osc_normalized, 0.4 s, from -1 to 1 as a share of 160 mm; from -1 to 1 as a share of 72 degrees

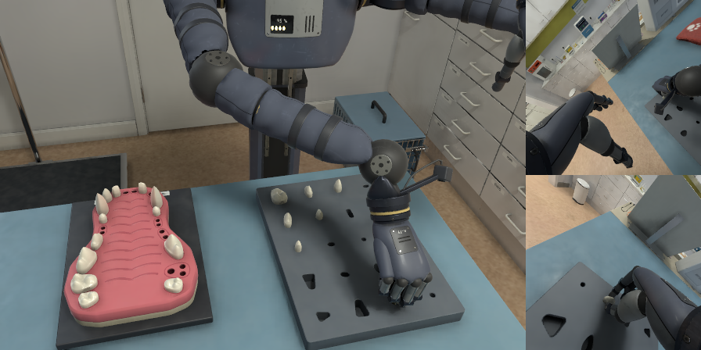R 669 115 45, -1 0 -100, 98 21 -1, 1, tips 15 35 124, 16 58 126, 6 44 70, -10 40 62, -21 39 56. L 546 274 324, 0 0 -100, -100 0 0, 96, tips 15 12 123, 21 -106 124, 4 -106 125, -13 -107 122, -28 -104 102. Base. Camera 1133 -159 682, -77 8 -63, 8 100 2

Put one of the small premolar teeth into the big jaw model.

[-0.014, -0.033, 0.234, 0.000, -0.001, 0.014, 1.00, 0.000, 0.000, 0.000, 0.000, 0.000, 0.000, 0.000, 0.001, -0.017, 0.000, 0.006, -0.010, -0.001, 0.008, -0.012, 0.000, 0.000, 0.000, 0.000, 0.000, 0.000, -1.00, 0.000, 0.000, 0.000, 0.000, 0.000, 0.000, 0.000, 0.000, 0.000, 0.000, 0.000, 0.000, 0.000, 0.000, 0.000, 0.000, 0.000, 0.000]
